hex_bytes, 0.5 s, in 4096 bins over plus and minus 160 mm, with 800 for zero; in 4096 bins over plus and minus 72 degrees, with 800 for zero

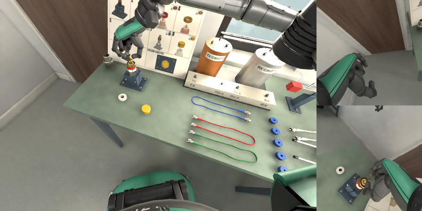R -97 288 391, -4 100 -1, -100 -4 5, 9, tips 18 29 107, 18 62 108, 6 45 64, -10 43 56, -22 41 51. L -523 207 230, 0 100 0, 26 0 -97, 29, tips 16 -16 107, 16 -77 107, 6 -43 74, -10 -40 66, -22 -39 60. Base. Camera 420, 4 84 54, 100 -4 0

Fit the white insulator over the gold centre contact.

B20933A9A82E7F7825B297E47847F77F088C7F58007F68618027E887280A7F5852800800800800800800B17800800800800800800800800800800800800800800800800800800
